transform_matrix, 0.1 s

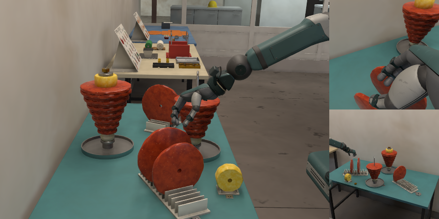R 87 619 264, -47 41 -78, 75 66 -10, 28, tips 15 25 124, 21 68 125, 4 68 125. Base. Camera -1016 689 665, 95 -2 -31, -1 -100 2
matrix: -0.471 0.746 -0.471 0.087 0.632 0.658 0.410 0.619 0.616 -0.104 -0.781 0.264; gripper: 0.028; thumb: 0.015 0.025 0.124; index: 0.021 0.068 0.125; middle: 0.004 0.068 0.125
base: 0.000 0.000 0.000

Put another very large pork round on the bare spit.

matrix: -0.472 0.746 -0.470 0.086 0.632 0.658 0.410 0.619 0.615 -0.103 -0.782 0.264; gripper: 0.027; thumb: 0.015 0.026 0.124; index: 0.021 0.067 0.125
base: -0.053 0.002 -0.091
